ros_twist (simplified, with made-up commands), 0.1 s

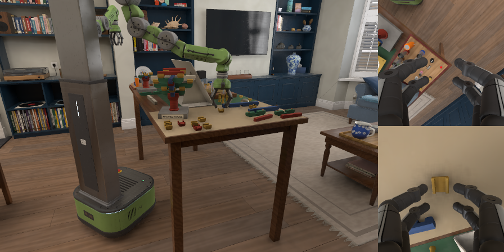R 258 -670 858, 0 0 -100, -49 87 1, 41, tips 18 -29 147, 18 28 147, -18 29 147, -18 -29 147. L 557 458 1201, 1 0 -100, -2 100 0, 43, tips 18 29 146, 18 -30 146, -18 -29 147, -18 29 146. Base. Camera -871 -1163 1158, 80 50 -33, 53 -85 -1

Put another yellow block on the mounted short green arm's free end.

right_twist: {linear: {x: 0.000, y: -0.002, z: -0.047}, angular: {x: 0.00, y: 0.00, z: 0.00}}
right_gripper: {position: 0.041}
right_thumb: {thumb_x: 0.000, thumb_y: 0.000, thumb_z: 0.000}
right_index: {index_x: 0.000, index_y: 0.000, index_z: 0.000}
right_middle: {middle_x: 0.000, middle_y: 0.000, middle_z: 0.000}
right_ring: {ring_x: 0.000, ring_y: 0.000, ring_z: 0.000}
left_twist: {linear: {x: 0.002, y: -0.004, z: 0.001}, angular: {x: 0.00, y: 0.00, z: 0.00}}
left_gripper: {position: 0.043}
left_thumb: {thumb_x: 0.000, thumb_y: 0.000, thumb_z: 0.000}
left_index: {index_x: 0.000, index_y: 0.000, index_z: 0.000}
left_middle: {middle_x: 0.000, middle_y: 0.000, middle_z: 0.000}
left_ring: {ring_x: 0.000, ring_y: 0.000, ring_z: 0.000}
cmd_vel: {linear: {x: 0.000, y: 0.000}, angular: {z: 0.00}}
